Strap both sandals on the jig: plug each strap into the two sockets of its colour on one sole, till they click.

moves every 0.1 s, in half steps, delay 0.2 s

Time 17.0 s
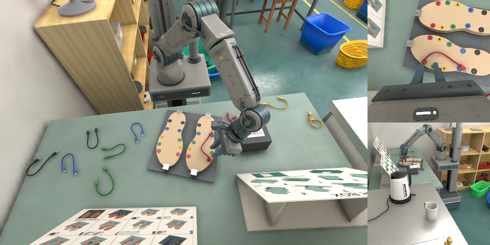C555 R516662325455589496490500599025e506568397

R496490534515470449500
R494490532517470451505
R494490532519470451500
R494490534521472453500
R496490534523472452500
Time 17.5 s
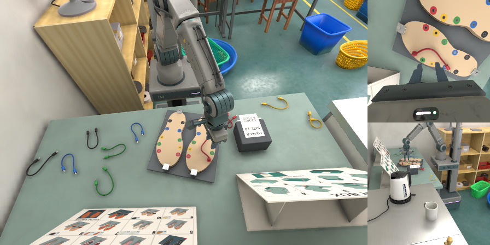C555 R515660334498600499465500594033e485556404

R496492534525470454504
R496494532529470456500
R496496530531470458500
R500504526533470458500
R501512520533470460500e451564429
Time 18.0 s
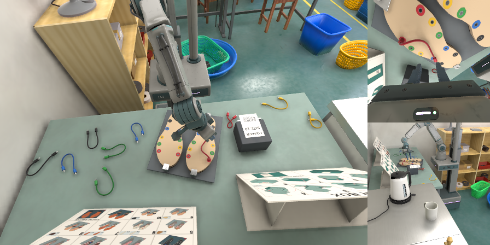C555 R514658343534591523443501582037e469557399

R505522514534472464500
R505524510530476470500
R507522508525482478500
R504514506515488487500
R502506504508494493500
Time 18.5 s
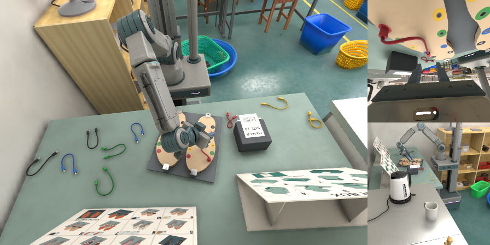C555 R514661348551565556425501566037e459573383

hold
hold
hold
hold
R500502500500500502492
R500506502
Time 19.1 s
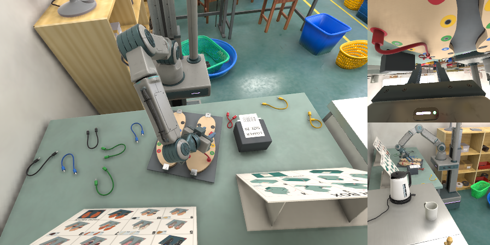C555 R515663348551558564422501562037e458578378

R502510502502500502500
R502510504502502502500
R504510504500502502497
R504510504
R504510504
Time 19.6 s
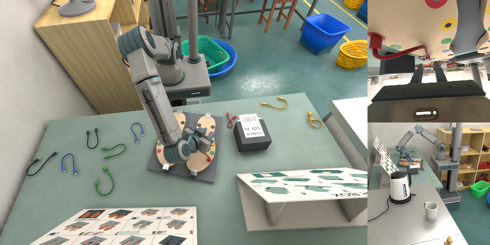C555 R515665349551558564422499563026e459579378

R502510502
R502510504
R502510504
R504510504500502500500
R504510504
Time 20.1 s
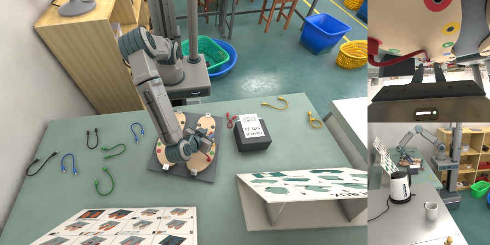C555 R516668350551558563422500563026e459579377

R502510504
R502510504
R502508504
R502508504
R502510504
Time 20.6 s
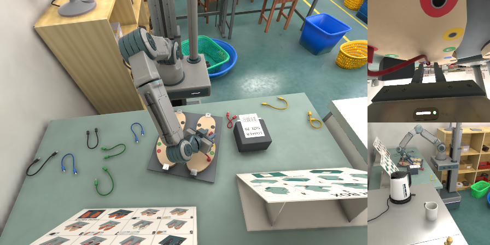C555 R517670351551558563423500563026e459580377

R502510504
R500500500
hold
hold
hold
